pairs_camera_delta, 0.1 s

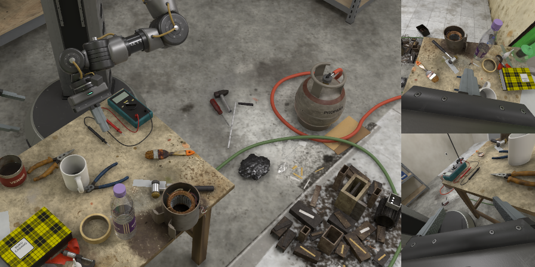R -609 -67 1720, 89 20 41, 2 88 -48, 110. L -278 -18 1489, 41 89 19, -80 45 -39, 0. Camera 1398, 4 -63 -78

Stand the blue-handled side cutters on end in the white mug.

R: position x=+0 y=+0 z=+0 | L: position x=+0 y=+1 z=+1 rotation rx=+0.0 ry=+0.3 rz=+0.4 grip=+6
